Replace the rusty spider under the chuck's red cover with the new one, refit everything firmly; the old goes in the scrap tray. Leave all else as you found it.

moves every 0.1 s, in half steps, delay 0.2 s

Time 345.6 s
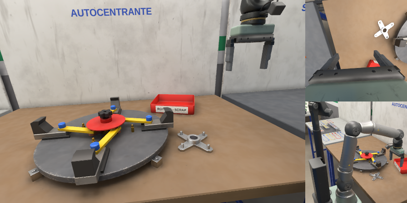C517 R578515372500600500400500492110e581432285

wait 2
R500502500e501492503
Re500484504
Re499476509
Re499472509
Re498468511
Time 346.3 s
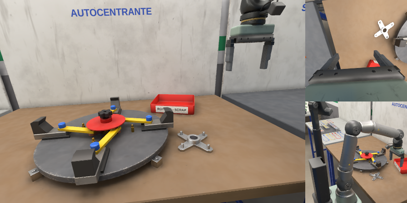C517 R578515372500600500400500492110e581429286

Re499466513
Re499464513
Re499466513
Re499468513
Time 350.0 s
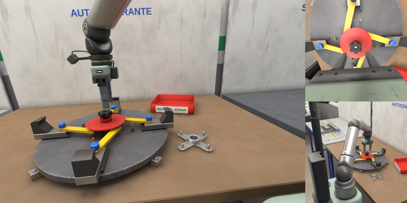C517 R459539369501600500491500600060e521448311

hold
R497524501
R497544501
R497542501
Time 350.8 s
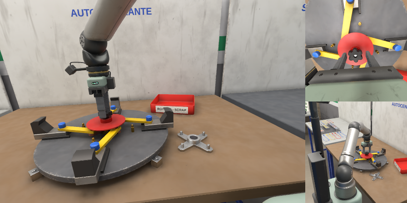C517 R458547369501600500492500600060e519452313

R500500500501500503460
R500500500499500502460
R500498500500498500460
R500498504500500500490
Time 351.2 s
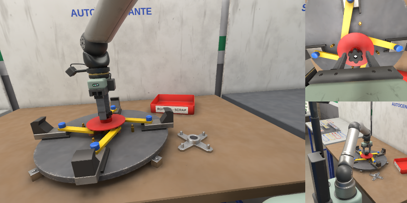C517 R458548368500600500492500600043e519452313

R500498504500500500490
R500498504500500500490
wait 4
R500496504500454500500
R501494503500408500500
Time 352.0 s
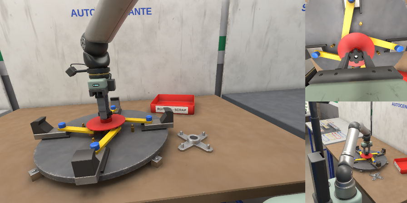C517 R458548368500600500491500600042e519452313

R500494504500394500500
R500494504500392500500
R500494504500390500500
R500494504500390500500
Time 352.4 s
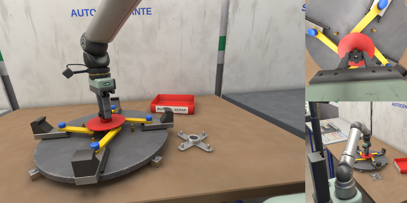C517 R458548368500600500425500567042e522451317

R500494504500390500500
R500494504500392500500
R500494504500392500500
R500494504499390502500
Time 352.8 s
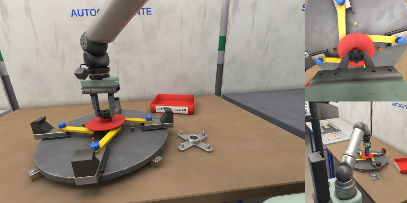C517 R459548368500600500401500490042e526452322

R500494504499390502500
R500494504500392500500
R498494503500392500500e522510530
R498494503499390502500
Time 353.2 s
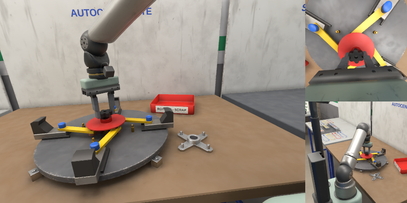C517 R459548368501600500440500420042e530453326

R498494503499390502500
R498494503499390502500
R498494503500392500500
R498494503500392500500
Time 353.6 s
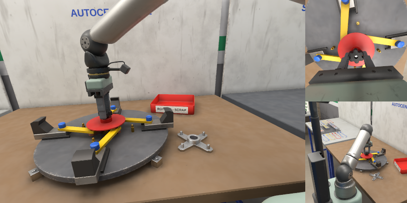C517 R459548368500600500519500402042e534456332

R498494503498390499500
R498494503498390499500
R498494503498390499500
R499494502498392499500
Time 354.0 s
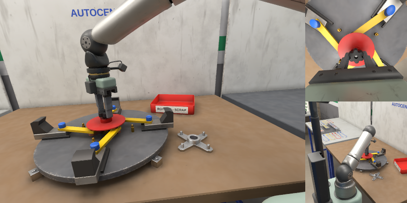C517 R459548369500600501585500448042e538459336

R499494502498392499500
R499494502498390499500
R499494502500390500500e513524522
R499494502500398500500
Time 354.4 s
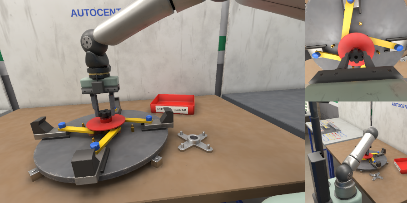C517 R459548369500600500596500528042e540462340

R499494502500438500500
hold
R501494503500496500500
hold
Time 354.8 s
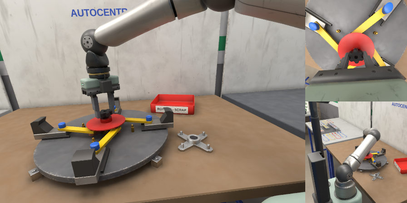C517 R458548368500600500572500569042e542465343

hold
R501496503500500500513
R501498503500508500500
R500500500498550499500
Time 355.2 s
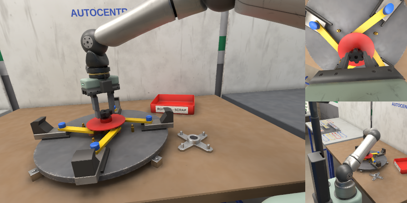C517 R459547369499600500572500570055e542465343

R498502496500592500500
R499500497501610498500
R500500500500614500500
R500500500500614500500e489486484
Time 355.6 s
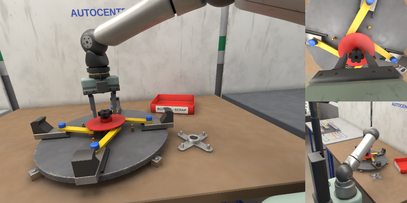C517 R459548369500600500598500519055e540462340

R501500498500612500500
R500498500500612500500
R500498500500614500500
R500500500500614500500
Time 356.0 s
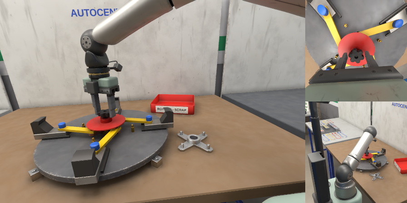C517 R459548369500600500578500437055e537458336

R500500500500612500500
R500500500500612500500
R500500500500614500500
R500500500500614500500
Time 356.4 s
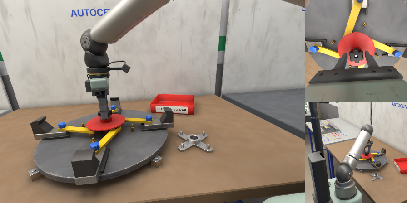C517 R458548369500600500502500400055e533455331

R500500500500614500500
R500500500500612500500e486494484
R500500500500612500500
R500500500500614500500
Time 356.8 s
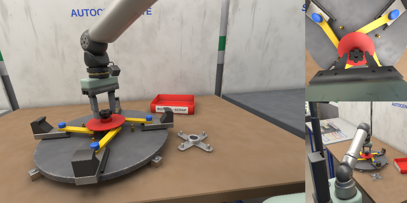C517 R459548369500600500418500443055e530453326

R498500499500614500500
R500500500500612500500
R500498500500612500500
R500498500500612500500
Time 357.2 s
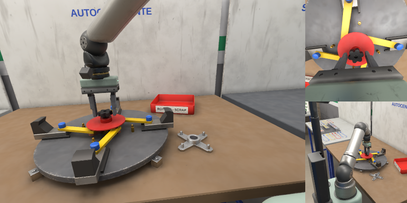C517 R458548369500600500401500516055e525452321

R500500500500612500500
R500502500500614500500
R500500500500606500500
R500500500500564500500
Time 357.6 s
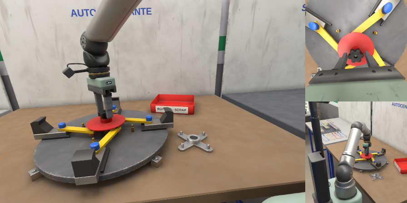C517 R458547369500600500449500586055e521451315

R500500500500522500500
hold
hold
R500500500500498500460
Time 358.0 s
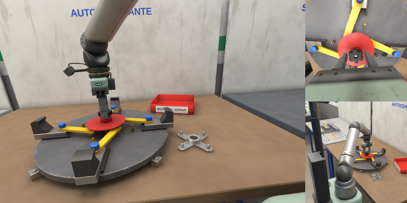C517 R458547369500600500476500597055e519451313

R502500501500498500460
R502500501500500500460
R501500503502500501490
R501500503502492501490
R502498501502452501490
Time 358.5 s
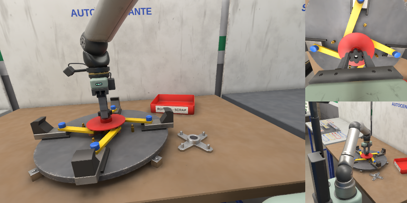C517 R458547368500600499475501597042e520451313

R502496501502408501500
R502496501502390501500
R501496503502386501500
R501496503502386501500
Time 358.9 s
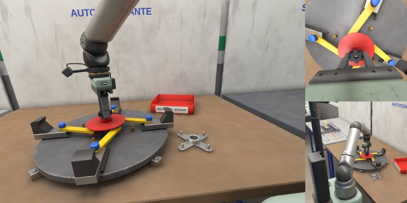C517 R458547368500600499434500575042e522451317

R501496503502386501500
R499496502501386503500
R499496502499386502500e526504530
R499496502499386502500
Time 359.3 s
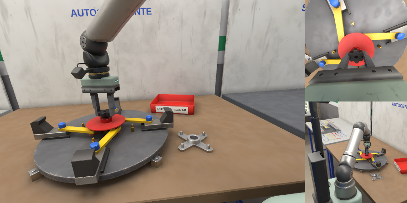C517 R459547368500600500400500498042e526451322

R498496503499386502500
R498496503499384502500
R499496502499384502500
R497496501499386502500
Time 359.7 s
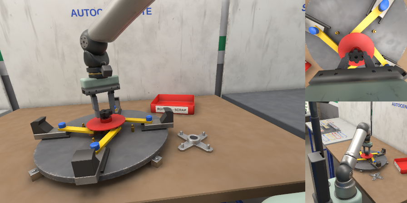C517 R459547368501600500437500422042e531453327

R497496501499386502500
R497496501499386502500
R497496501497386501500
R497496501497386501500
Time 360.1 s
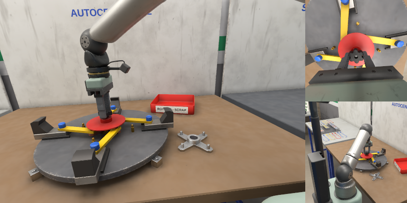C517 R459547368500600501520500402042e535455332

R497496501498386499500e519522526
R498496499498386499500
R498496499498386499500
R498496499498386499500
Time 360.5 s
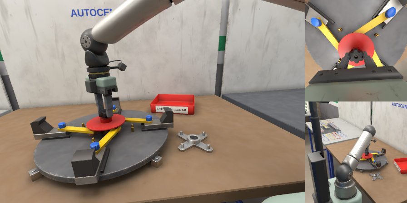C517 R459547369500600501588500452042e539459337

R498496499498386499500
R498496499498386499500
R500496500498396499500
R500496500500436500500
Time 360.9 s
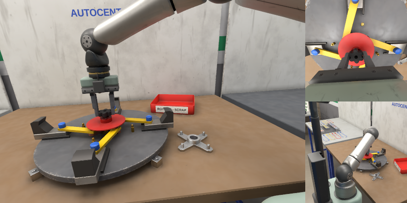C517 R458547369500600500593500537042e541463341

R500496500500478500500
hold
hold
R500498500500500500513
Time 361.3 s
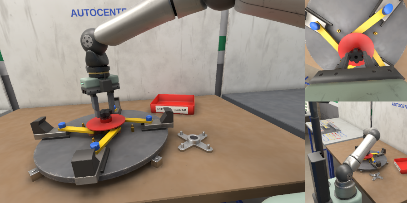C517 R458547369500600500572500570042e542465343

R500500500500508500500
R501502498501548498500
R501502498498590499500e490490489
R501500498500610500500
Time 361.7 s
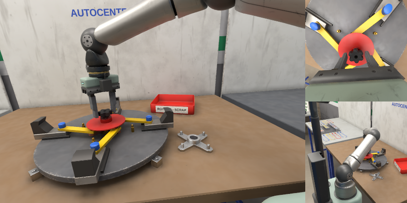C517 R458547369500600500577500564055e541464342

R502502501500614500500
R498500499500614500500
R502500501500614500500
R500500500500612500500e489486484
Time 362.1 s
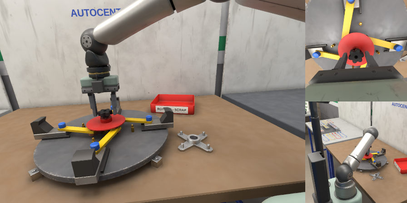C517 R458547368500600500599500486055e539460338

R500500500500614500500
R499500502500614500500
R500498500500612500500
R501500498500612500500
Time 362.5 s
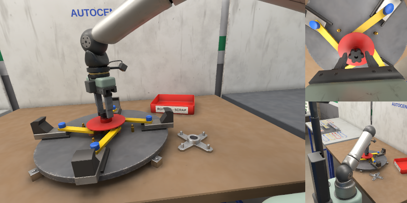C517 R458547369500600500553500415055e536456333

R500500500500614500500
R500500500498614499500
R500500500500614500500
R500500500500612500500
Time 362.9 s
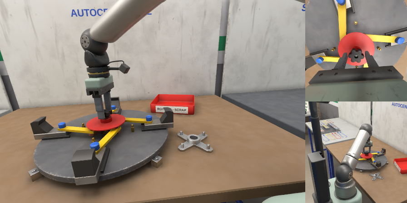C517 R459547368500600500469500405055e531454328

R500500500500612500500
R500500500500612500500
R500500500500614500500e485494482
R500500500500614500500
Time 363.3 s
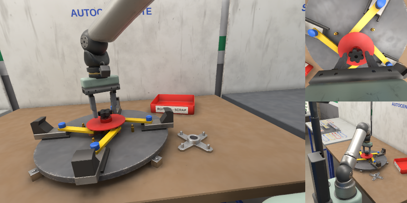C517 R459547369500600500407500462055e527452323

R500500500500612500500
R499500497500612500500
R500500500500614500500
R502500501500614500500
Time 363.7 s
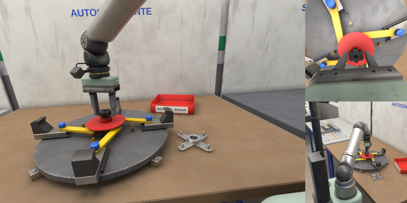C517 R458547368500600500417500556055e523451318

R500500500500604500500
R500500500500564500500
R500500500500522500500
R500500500
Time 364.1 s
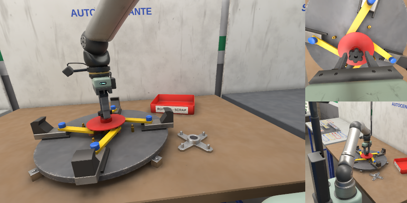C517 R458547369500600500474500597055e520451314

hold
R500500500500500500460
R500500500500500500460
R500500500500500500460
R499500502500500500490
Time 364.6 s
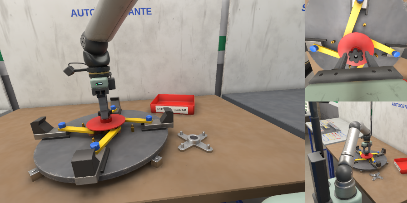C517 R459547368500600500476500597043e520451313

R499500502500492500490
R499498502500450500490
R499496502500408500500
R499496502500390500500
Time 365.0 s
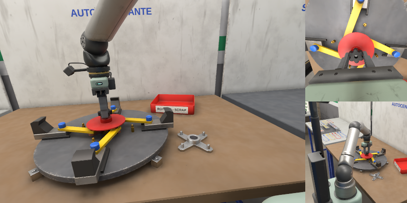C517 R459547368500600500468500595042e520451314

R499496502502384501500
R499496502502384501500
R499496502500386500500
R499496502500386500500e525506529
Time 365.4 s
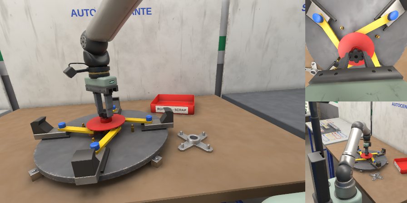C517 R459547368500600500408500540042e525451319

R499496502502386501500
R499496502500386500500
R499496502500388500500
R499496502499386502500
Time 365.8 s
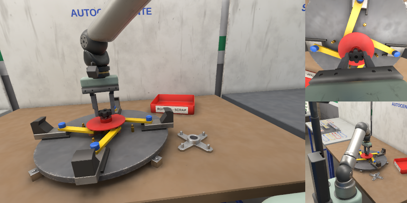C517 R459547368500600500410500455042e529452325

R499496502499386502500
R499496502499386502500
R499496502499386502500
R499496502499386502500
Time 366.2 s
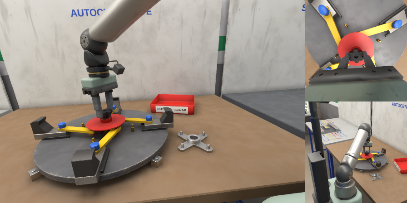C517 R459547368500600500476500403042e533454330

R499496502499386502500
R499496502499386502500
R499496502500388500500e519518526
R499496502500388500500
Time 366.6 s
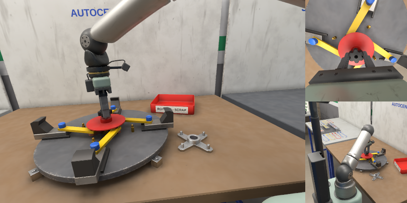C517 R459547368500600500560500420042e536457335

R499496502500386500500
R499496502500386500500
R499496502500386500500
R499496502500386500500
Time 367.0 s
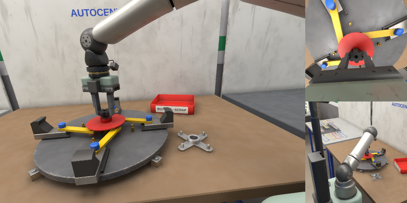C517 R459547368500600500600500494042e540461340

R499496502500394500500
R499496502500436500500
R499496502500478500500
hold
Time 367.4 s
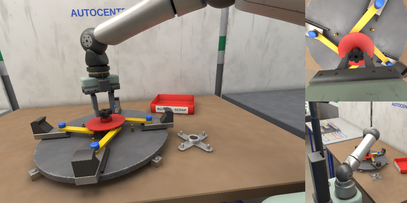C517 R459547368500600500573500569042e542464343

hold
R499498502500502500513
R499500502500510500500
R501502498498548499500
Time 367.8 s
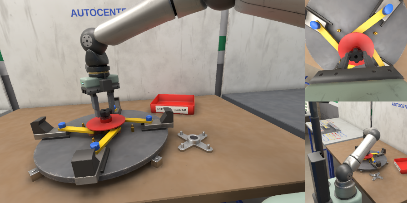C517 R459547368500600500571500570044e542465343

R499502497500590500500e490490489
R499500497500610500500
R501502498500614500500
R500500500500614500500
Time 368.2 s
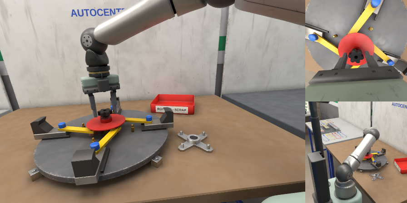C517 R458547369500600500598500519055e541462340

R500500500498614499500
R500500500500614500500
R500500500501612498500
R500498500500612500500e487488483
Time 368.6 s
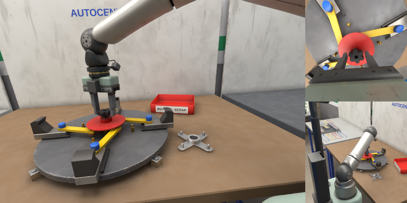C517 R458547369500600500584500446055e537458336

R500500500500614500500
R501500498500614500500
R498498499500612500500
R500500500500612500500
